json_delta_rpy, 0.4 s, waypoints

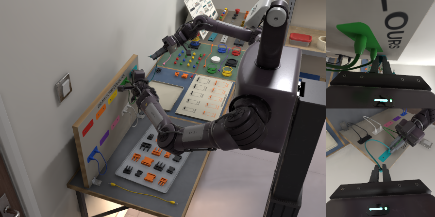R 589 -413 324, 66 59 -46, -12 69 71, 10. L 648 -288 285, 58 -79 -21, -1 -26 97, 10. Base. Camera 23 1070 1276, 26 -74 -63, -94 -33 0

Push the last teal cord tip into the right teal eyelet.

{"right": {"position": {"x": 2.3, "y": -1.0, "z": -1.7}, "rotation": {"roll": 0.0, "pitch": 0.1, "yaw": 0.0}, "grip": 0.00}, "left": {"position": {"x": 1.8, "y": -0.7, "z": -2.7}, "rotation": {"roll": 0.2, "pitch": 0.1, "yaw": 0.3}, "grip": 0.00}, "base": {"forward": -0.1, "left": 0.0, "turn_left": 0.0}}
